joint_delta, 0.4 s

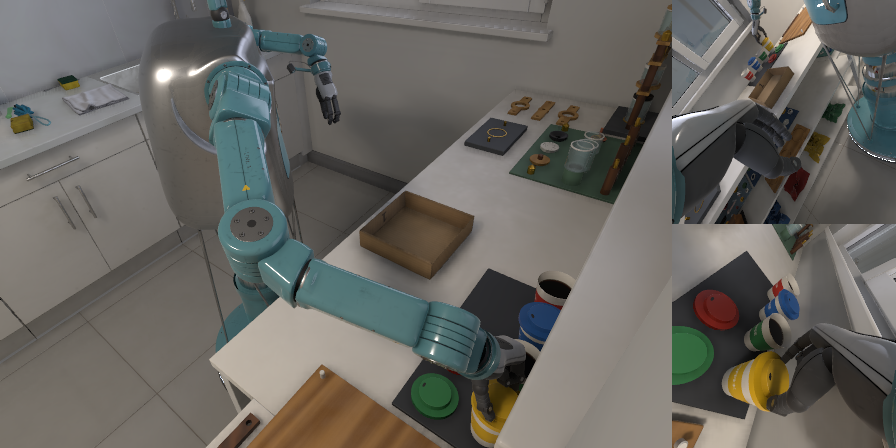R joints -24 71 30 60 107 -51 -77, 343 -722 120, 9 -27 -96, 94 34 -1, 38, tips 6 8 123, 15 76 125, 6 45 62. L joints 23 76 -29 129 95 -59 -41, 325 252 163, 0 0 -100, -18 98 0, 29, tips 15 -25 124, 21 -69 125, 4 -69 125. Torso joints 328. Base. Camera 53 -985 743, 16 76 -63, 96 -27 -7

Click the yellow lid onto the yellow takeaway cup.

R475487554505501468492484t509518500i501494500m500500500 L499504502502504502499501t500500500i500500500m500500500 T499 B500500500
